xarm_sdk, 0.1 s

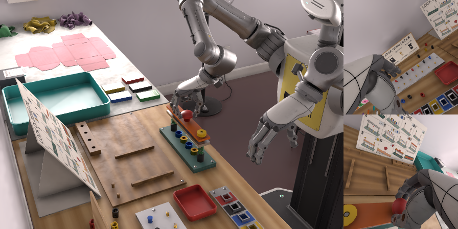R 520 -121 145, 0 1 -100, 83 -56 0, 35, tips 14 24 134, 26 73 135, 7 78 136, -11 45 61. L 519 321 295, 0 0 -100, -100 0 0, 104, tips 9 10 133, 25 -112 135, 7 -113 135, -11 -113 131. Base. Camera 1088 925 882, -37 -76 -53, -90 44 0
right.set_servo_cartesian([520.4, -121.3, 145.3, -179.8, -0.6, 56.2])
right.set_gripper_position(288)
right.move_thumb(14.2, 23.9, 133.9)
right.move_index(25.5, 72.6, 134.8)
right.move_middle(6.8, 78.0, 135.7)
right.move_ring(-10.8, 45.5, 60.7)
left.set_servo_cartesian([519.0, 321.1, 295.2, 179.8, -0.1, -89.9])
left.set_gripper_position(850)
left.move_thumb(8.8, 9.9, 133.1)
left.move_index(24.9, -112.5, 134.8)
left.move_middle(6.5, -112.6, 135.3)
left.move_ring(-11.4, -113.1, 131.3)
base.move(0.0, 0.0, 0.0)

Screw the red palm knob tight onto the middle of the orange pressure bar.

right.set_servo_cartesian([517.6, -127.1, 145.6, -179.6, -0.4, 51.9])
right.set_gripper_position(167)
right.move_thumb(16.9, 54.3, 124.1)
right.move_index(23.8, 62.0, 131.9)
right.move_middle(6.5, 60.8, 130.4)
right.move_ring(-10.8, 46.9, 60.4)
left.set_servo_cartesian([518.3, 320.0, 295.8, 179.9, 0.0, -89.9])
